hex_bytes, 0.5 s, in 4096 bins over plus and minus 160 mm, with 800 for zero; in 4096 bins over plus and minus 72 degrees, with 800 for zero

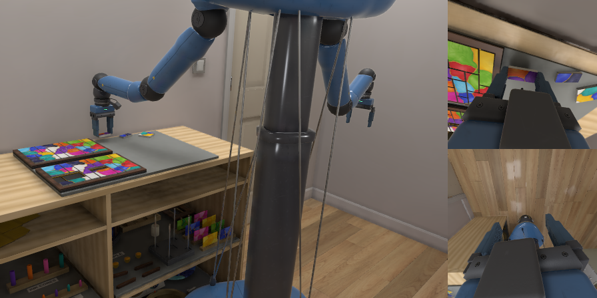R 682 401 1817, 0 100 0, 80 0 -60, 94. L -507 477 1645, 0 100 0, 64 0 77, 59. Base. Camera 532, 2 30 95, 100 -6 0

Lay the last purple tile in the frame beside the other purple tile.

8008008008008008000003D34B07BB8018022AA6E5800800800
